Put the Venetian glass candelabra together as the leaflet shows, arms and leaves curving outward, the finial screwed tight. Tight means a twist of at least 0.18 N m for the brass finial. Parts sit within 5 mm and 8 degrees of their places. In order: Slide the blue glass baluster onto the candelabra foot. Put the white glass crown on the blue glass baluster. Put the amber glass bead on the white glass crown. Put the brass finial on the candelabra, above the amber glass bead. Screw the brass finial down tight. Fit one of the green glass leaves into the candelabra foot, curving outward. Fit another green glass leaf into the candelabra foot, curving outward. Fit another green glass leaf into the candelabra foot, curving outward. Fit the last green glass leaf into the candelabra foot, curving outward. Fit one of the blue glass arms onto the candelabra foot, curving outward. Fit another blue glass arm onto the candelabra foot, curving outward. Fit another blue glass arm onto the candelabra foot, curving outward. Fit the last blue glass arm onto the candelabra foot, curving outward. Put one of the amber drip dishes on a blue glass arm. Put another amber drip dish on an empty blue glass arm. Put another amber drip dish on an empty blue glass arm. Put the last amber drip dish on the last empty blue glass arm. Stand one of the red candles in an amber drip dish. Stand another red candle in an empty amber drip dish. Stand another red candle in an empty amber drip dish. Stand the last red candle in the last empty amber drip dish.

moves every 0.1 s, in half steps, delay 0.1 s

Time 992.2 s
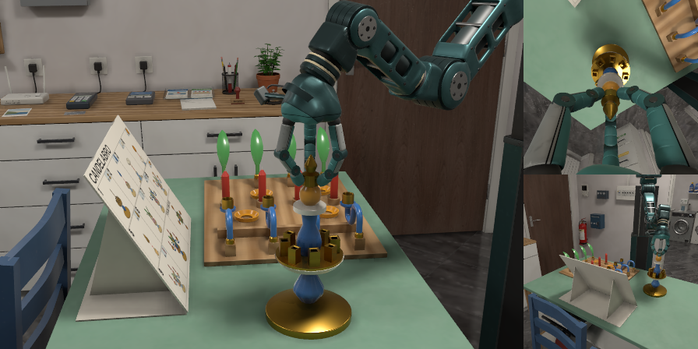C519 R522580478500600500589500545024t500479653i517510653m482510653e583552524

R500500500500588500500t500512495i485491492m513492493
R500500500500612500500t500512495i485491492m514492493
R500500498502616500500t500513494i484491491m515491491
R500498498502614500500
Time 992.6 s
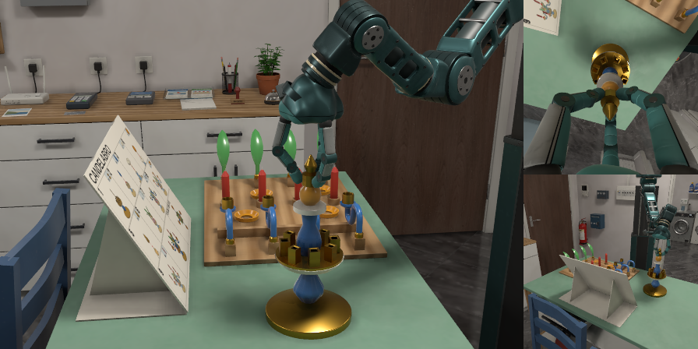C519 R522581478501600499599499486021t500481652i516509652m483510652e584549520

R500498498502612502500
R498498500500600502500
R498498498500584500500
R498498498500572500500
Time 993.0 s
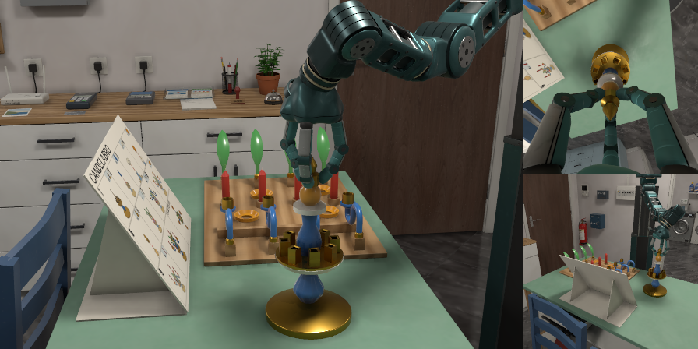C519 R522581478500600500564500423021t500481652i516509652m483510652e580536512

R498498500500548500500
hold
hold
hold
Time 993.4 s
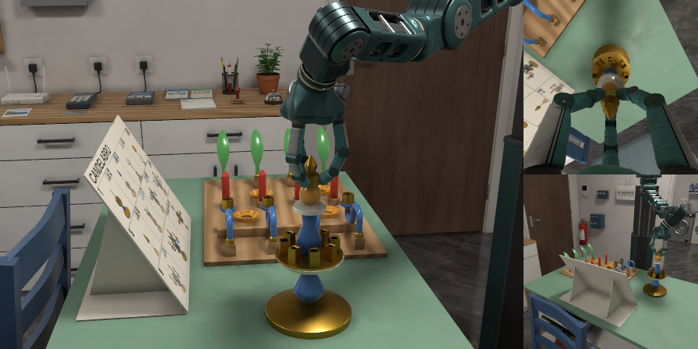C519 R522581478500600500540500408021t500481652i516509652m483510652e576523509

Rt500507497i491495496m508495496
Rt500501500i499499500m501499500
R498498500500498500500t500499500i501500500m499500500
R498498500500492500500t500498500i501501500m499501500
R498500500500466500500t500498499i501501499m498501499
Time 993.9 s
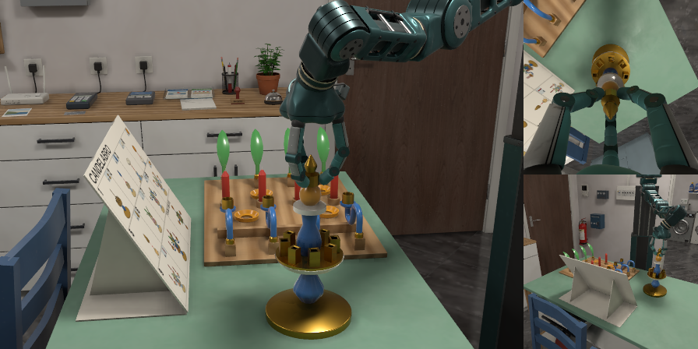C519 R522580478500600500541500409025t500480652i518510653m482510652e576523509

R500502500500438500500t500497499i501501499
R502502502500420500500t500498500m498501500
R502500502500406500500
R502500502500392500500i502501500
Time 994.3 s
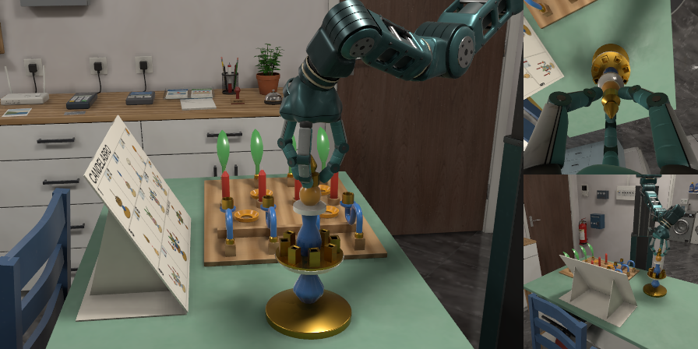C519 R522580478500600500576500435029t500477652i519511652m480511652e580536512

R500500502500386500500t500499500m499501500
R498500502500384500500
R498500502500384500500t500499500
R498502502498394500500
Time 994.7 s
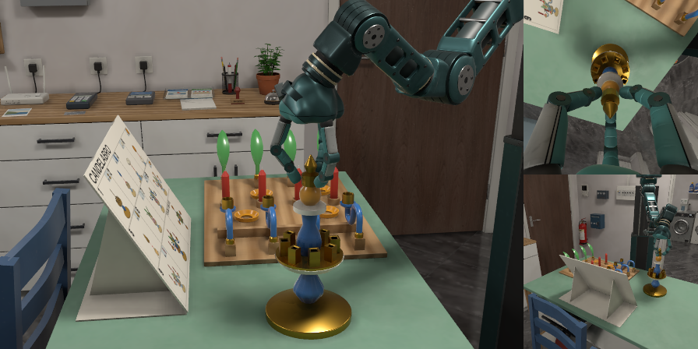C519 R522580478501600500599499511031t500476652i521512652m479512652e584549519

R498500500498436500500
R500500500498476500500
R500500500500496500500
hold
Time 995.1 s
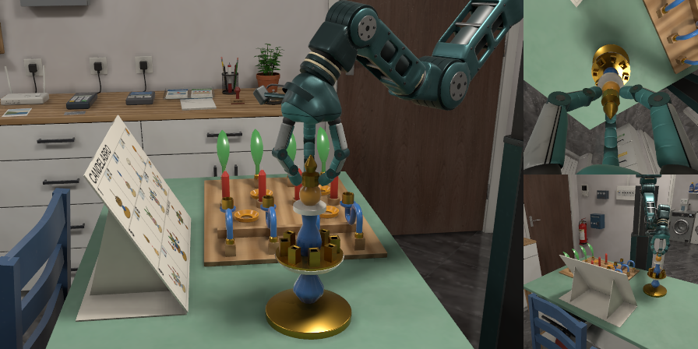C519 R522580478500600500588500548032t500476652i521512652m479512652e583552524

Rm499500501
Rt500502500i498499500m502499500
R500500500500502500500t500504500i496498500m503498500
Rm504498500
R502500500500502500500t500504500i496498500m504498500
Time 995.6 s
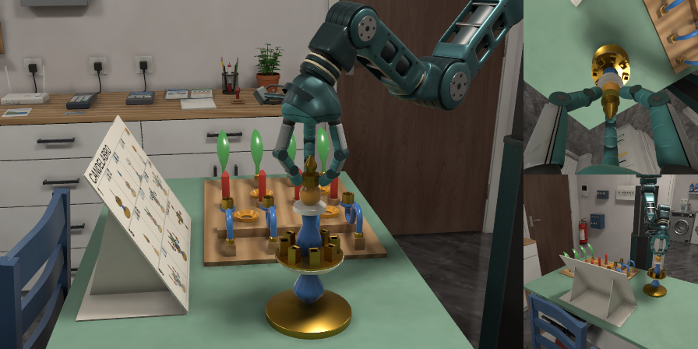C519 R522581478500600500588500548029t500477652i520511652m480511652e583552524

R502500500500502500500t500504500i496498500m504498500
R500500500500504500500t500499500i499500500m501500500
R500500500500514500500t500504498i493496497m506496497
R502502500500552500500t500509495i487493493m513493493
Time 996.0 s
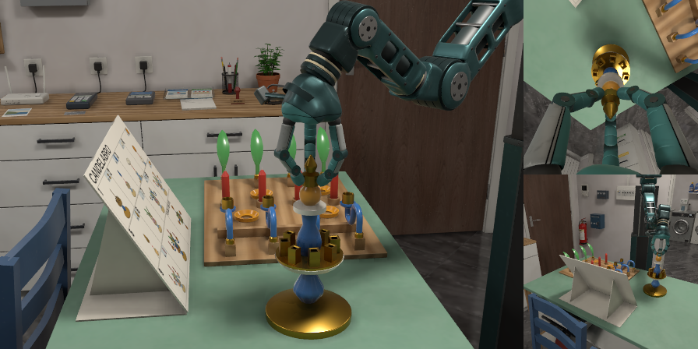C519 R522580478500600500589500546024t500480653i517510653m482510653e583552524

R502500500500590500500t500513494i484491491m516491491
R500500498500610500500
R500500498502616500500t500511495
R500498498502616500500
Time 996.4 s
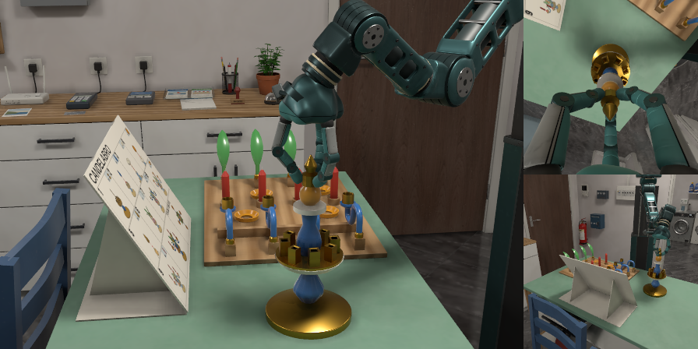C519 R522581478500600500600500495021t500481651i516509652m483510652e584549519

R500498498500612500500
R500498498500598502500
R498498498502584500500
R498498498502572500500
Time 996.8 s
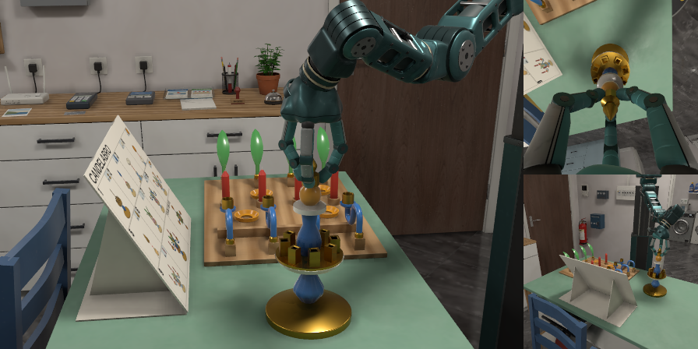C519 R522581478500600499569499427021t500481651i516509652m483510652e580536512

R498498500500546500500
R498498500500520500500
hold
hold
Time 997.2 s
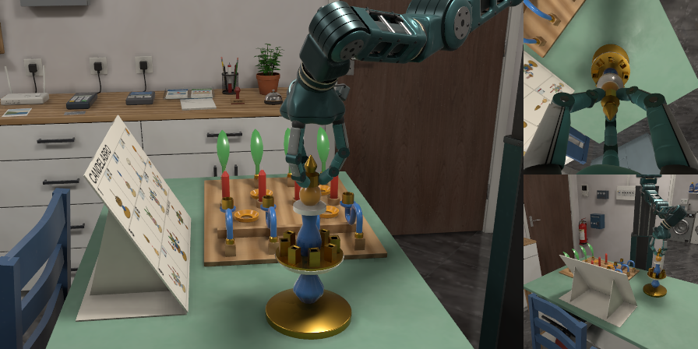C519 R522581478500600500540500408021t500481651i516509652m483510652e576523509

R498498500500498500500t500508497i489494494m512493494
Rt500503499i496498498m504498498
R498498500500498500500t500499500i501500500m499500500
R498498500500492500500t500499500m499501500
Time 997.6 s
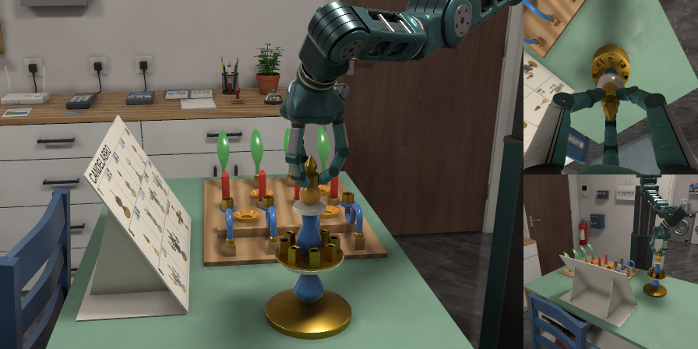C519 R522581478500600500540500409022t500481652i516509652m483510652e576523509

R498500500500466500500t500498500i501501500m499501500
R500500500500438500500t500498500i501501500m498501500
R502502500500420500500i501500499
R502500500500406500500
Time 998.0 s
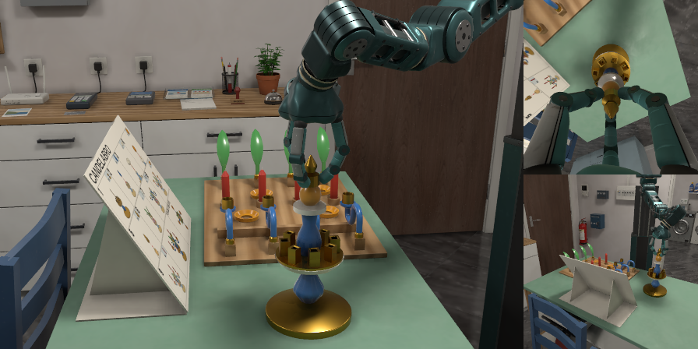C519 R522580478500600500560500420027t500478652i519511652m481511652e579531511

R502502502500394500500
R501500504500386500500i502501500
R498500502500384500500
R498500502498384500500
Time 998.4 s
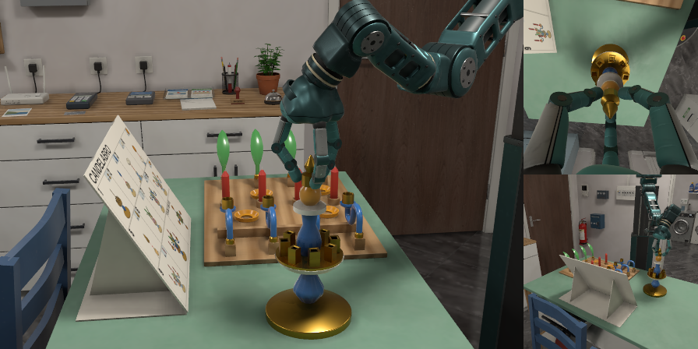C519 R522581478501600500598500480029t500477652i519511652m480512652e583546517

R498500502498394500500
R498500500498434500500t500499500m499501500
R500500500500476500500t500498500
Rt500498501i501500501
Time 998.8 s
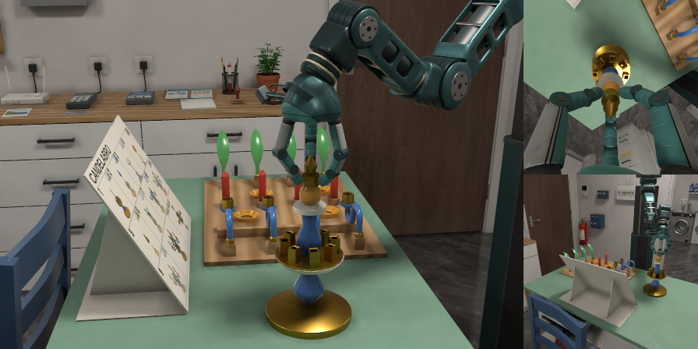C519 R522580478500600500588500547030t500477652i521512652m480512652e583552524

R502500500500500500500
hold
Rt500503500i497498500m502499500
R500500502500502500500t500505500i495497500m504498500
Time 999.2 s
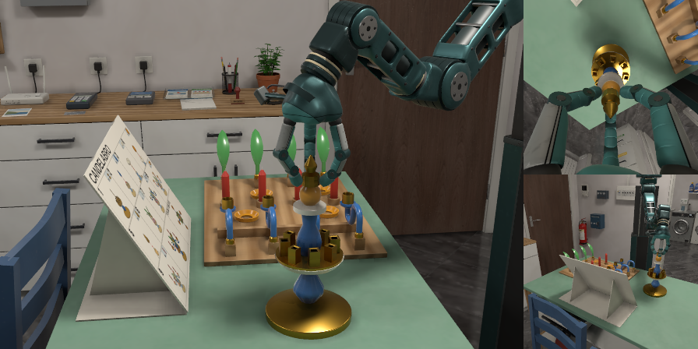C519 R522580478500600500588500548033t500475653i521512653m479512652e583552524

Rt500505500
R500500500500502500500t500505500i495497500m504498500
R500500500500502500500t500500499i495497499m504498500
R500500500500504500500t500504498i496498498m503498498
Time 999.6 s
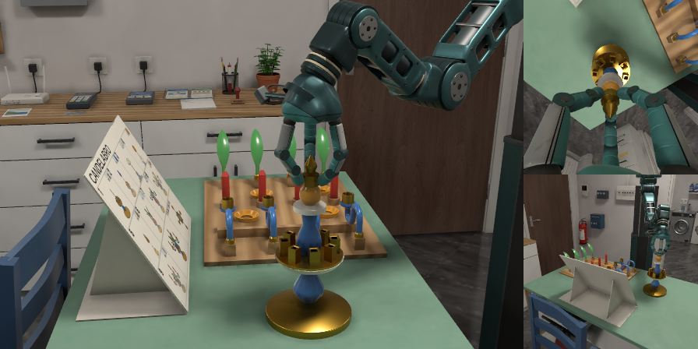C519 R522580478500600500588500547025t500479653i517510653m482511652e583552524

R500502500500514500500t500508496i490494494m509495495
R500502500500552498500t500514494i485491491m515492491
R502500500500590498500t500514494i484491491m516491491
R502500498502610500500
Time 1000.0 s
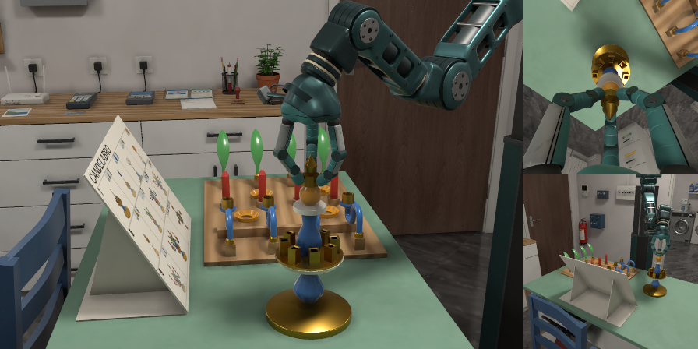C519 R522581479500600500594500533022t500481652i516509652m483510652e584552523

R502498498502614500500
R502498498502616500500
R500498498500612502500
R500498498502598502500
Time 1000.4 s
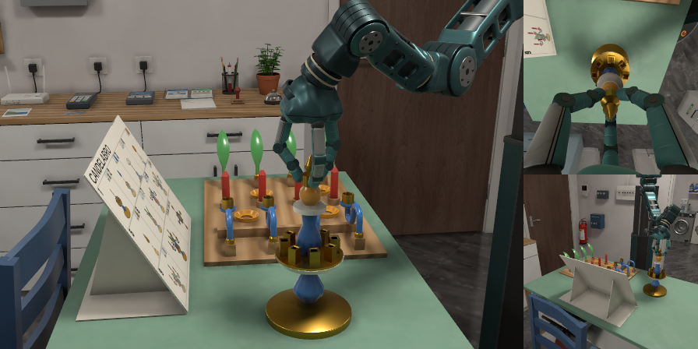C519 R522581478501600499590499456021t500481652i515509652m483510652e582543515

R498498498502584500500
R498498498500572498500
R498498500500546500500
hold
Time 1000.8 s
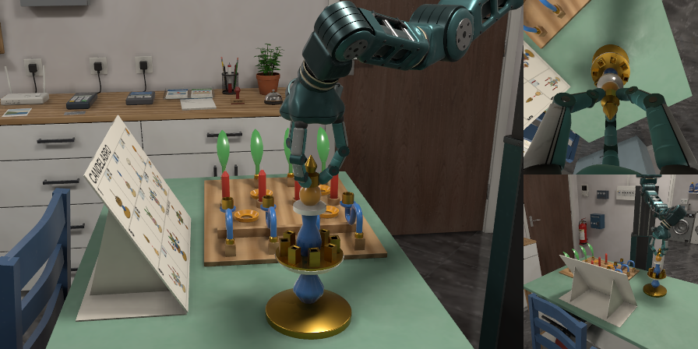C519 R522581478500600500547500412021t500481652i515509652m483510652e577526509

hold
hold
Rt500506497i492496496m508495496
R498498500498498498500t500500499i499500500m501500500
Rt500499500i501500500m499500500
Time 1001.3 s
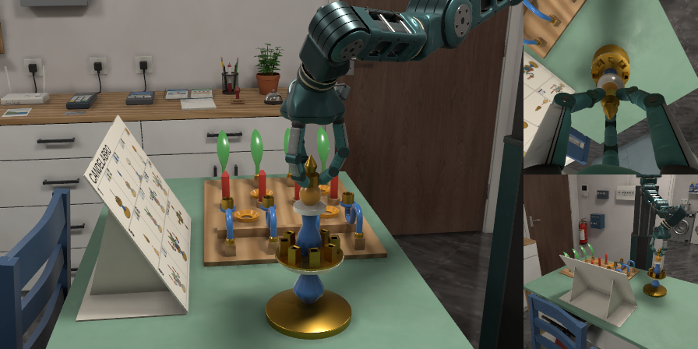C519 R522581478500600500540500408021t500481652i516509652m483510652e576523509

R498498500500492500500t500499500i501501500m499501500
R498500498500466500500t500498500i501501499m498501499
R500502500500438500500t500497500i501501499m498501500
R502502502500420500500
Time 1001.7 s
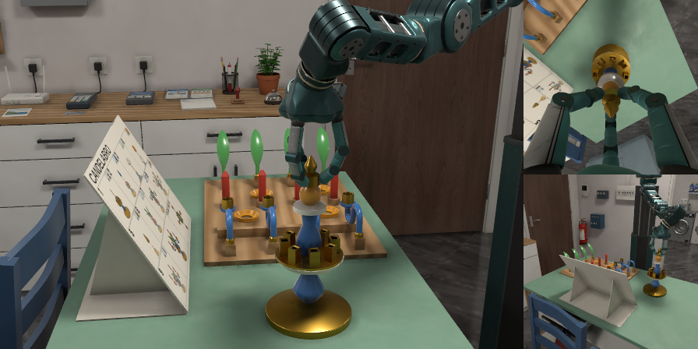C519 R522580478500600500549500413026t500479652i519511653m481511652e577526509

R502500502500404500500
R502500500500392500500i502501500
R500500502500386500500t500499500
R500500502500384500500
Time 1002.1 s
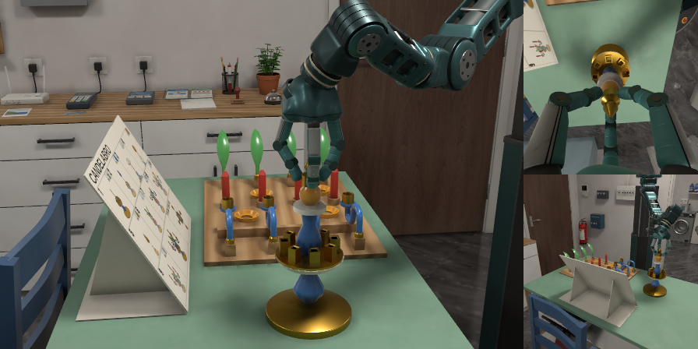C519 R522580478501600500592499460029t500477652i519511652m480512652e582543515

R498500502498384500500m499501500
R498500502498396502500
R498500502498434502500
Ri501500500
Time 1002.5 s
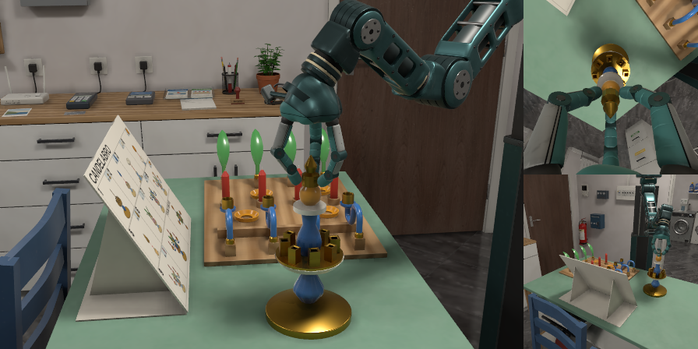C519 R522580478500600500593500538031t500476652i521512652m479512652e583552523

hold
hold
Rt500502500i498499500m502499500
R500500500500502500500t500504500i497498500m503498500
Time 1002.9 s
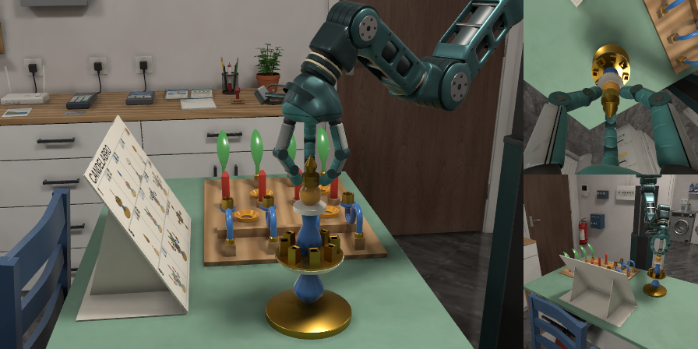C519 R522580478500600500588500548032t500476652i521512652m479512652e583552525

hold
R500500500500504500500t500504500i497498500m503498500
Rt500499500i497498500m503498500
R500500500502510498500i497498500m504498500
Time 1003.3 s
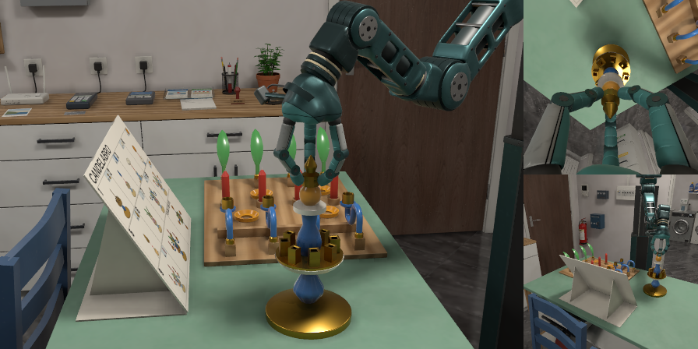C519 R522580478500600500588501547026t500479652i518511652m481511652e583552524

R500500500502546498500t500501500i501500500m499500500
R500500500500588500500t500506498i495497497m506497497
R500502500500610502500t500511496i489493494m512493494
R500500498500614502500t500514494i484491492m517490491
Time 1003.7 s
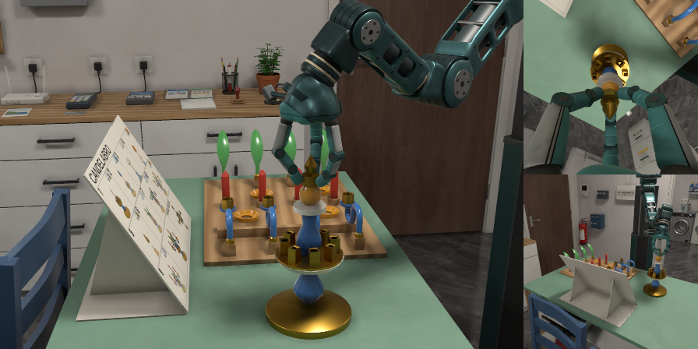C519 R522581479501600500599499517024t500479652i517510652m482510652e584550521

R500498498502616500500
R498498498500612500500i486492493m515491492
R498498500500600500500
R498498500500584500500
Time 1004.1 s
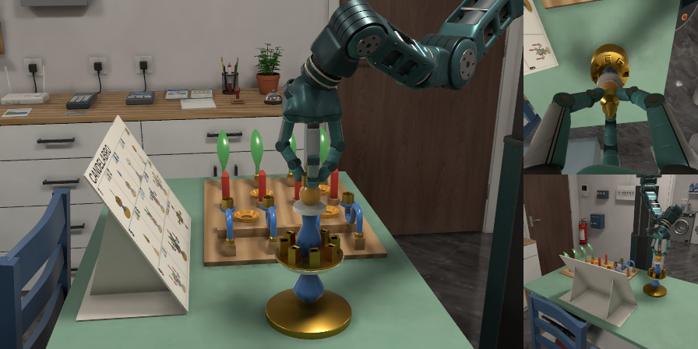C519 R522581478501600500580499440021t500481652i515509651m483510652e581539513

R498498500502572500500
R498498500500548500500
hold
R498498502500504500500
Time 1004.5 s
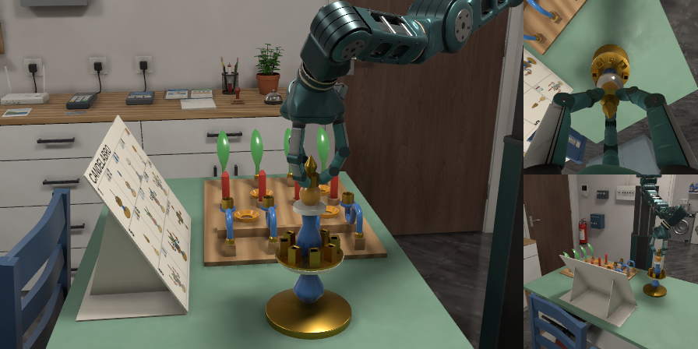C519 R522581478500600500542500409021t500481652i516509651m483510652e576524509

hold
hold
Rt500510496i489494495m512493494
R498498502498498498500t500504498i496498498m505497498
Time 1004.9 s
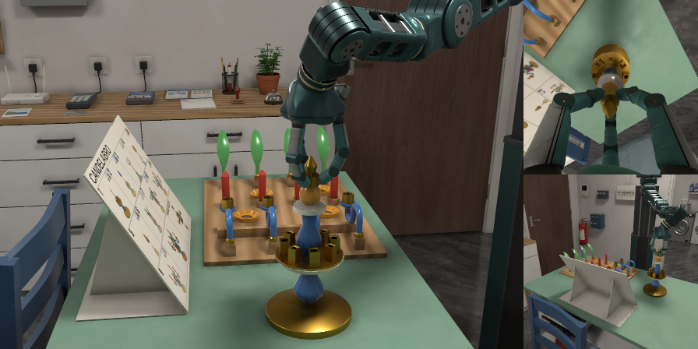C519 R522581478500600501540501408021t500481652i516509651m483510652e576523509

R498498502498496498500t500499500i501500500m499500500
R498500502500492500500t500499500
R498500500500466500500t500498500i501501500m499501500
R498500500500438500500t500498500i501501500m498501500
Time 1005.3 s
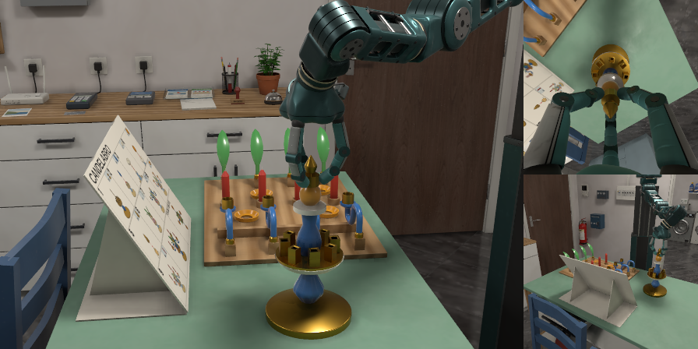C519 R522580478500600500544500410025t500479652i518510652m482511652e576524509

R500500502500420500500t500497500m498501500
R500500502498404500500t500498500i501500499
R500502500498392500500
R500502502500386500500i502501500m499501500
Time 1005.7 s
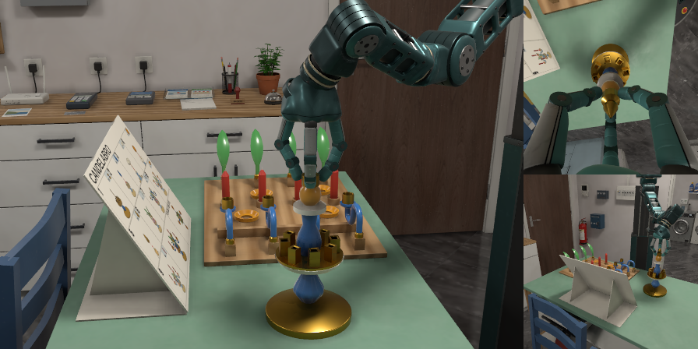C519 R522580478500600500587500451029t500476652i519511652m480512652e581539513

R500500502500384500500t500499500
R500500502500384500500i502501501
R498500500498394502500
R498500500498434502500
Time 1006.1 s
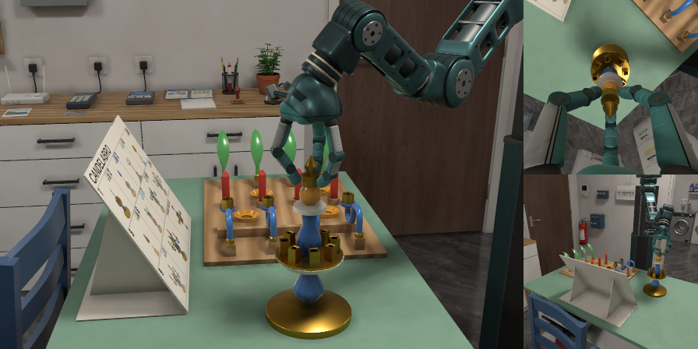C519 R522580478500600500593500538032t500475652i521512652m479512652e583552523

R500500500500474500500
hold
R500500500
Rt500503500i497498500m503498500
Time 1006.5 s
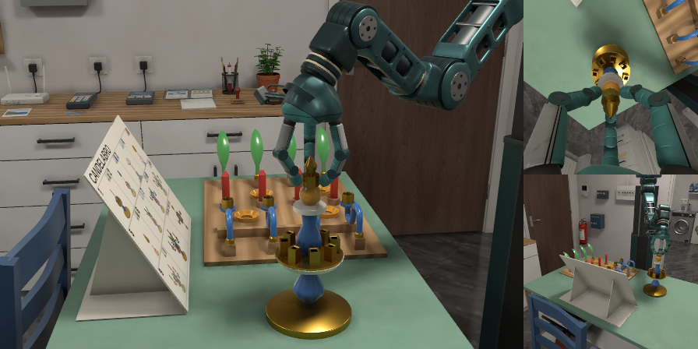C519 R522580478500600500588500548032t500475652i521512652m479512652e583552524

R500500502500502500500t500505500i496498500m504498500
Ri496498500m504498500
R500500500500504500500t500505500i496497500m504498500
R500500500t500499500i496497500m501500500
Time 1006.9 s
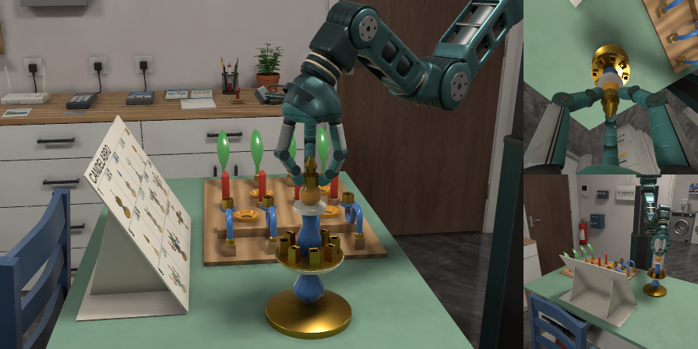C519 R522580478500600500588500547025t500479653i518510653m482511653e583552524

Rt500501499i498499499m502499499
R500502500500512500500t500506497i492495496m509495496
R500502500500552498500t500512495i487493492m514492492
R500500500500592498500t500510496i489494494m512493494
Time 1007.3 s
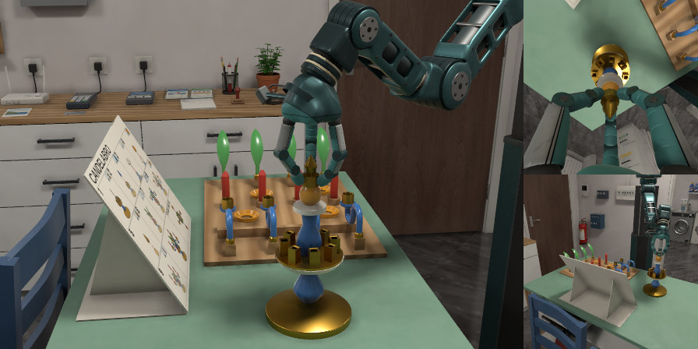C519 R522581478500600500591500541023t500480652i516509652m483510652e583552524

R500500498500612500500
R500498498502614502500t500510496i489493494m513492493
R500498498502614502500t500511495i487492493m514491492
R498498498500612500500t500513494i485491492m516490491
